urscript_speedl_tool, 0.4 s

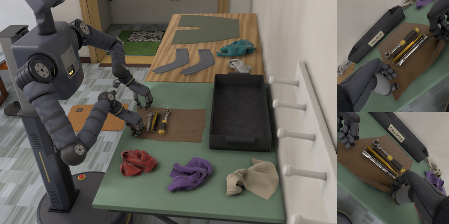R -216 1004 1362, 1 100 1, 100 -1 3, 0, tips 16 48 120, 17 61 125, 4 57 124, -13 54 122, -28 56 109. L -189 996 1562, 3 100 -1, -96 4 27, 15, tips 15 -32 125, 21 -62 126, 4 -62 125, -13 -62 122, -27 -62 109. Base. Camera 1019, -3 55 83, 100 6 0

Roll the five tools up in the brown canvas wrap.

speedl(in_tool([0.000, 0.000, 0.000, 0.00, 0.00, 0.00]), a=5) # right
rq_move(255) # right
set_thumb([0.000, 0.000, 0.000]) # right
set_index([0.000, 0.000, 0.000]) # right
set_middle([0.000, 0.000, 0.000]) # right
set_ring([0.000, 0.000, 0.000]) # right
set_little([0.000, 0.000, 0.000]) # right
speedl(in_tool([0.001, 0.009, 0.009, 0.02, 0.00, -0.04]), a=5) # left
rq_move(160) # left
set_thumb([0.000, 0.032, 0.000]) # left
set_index([0.001, -0.031, 0.000]) # left
set_middle([0.000, -0.029, 0.000]) # left
set_ring([0.000, -0.028, 0.000]) # left
set_little([0.001, -0.029, 0.000]) # left
set_base([0.000, 0.000, 0.000])
